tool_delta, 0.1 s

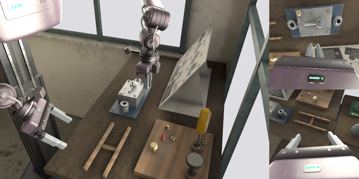R -221 526 484, 68 73 6, 9 0 -100, 98. L 53 540 757, 0 100 0, 48 0 87, 12. Base. Camera 1463, 0 60 80, 100 0 0

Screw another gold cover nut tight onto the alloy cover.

R500500500 L535532498500500494496
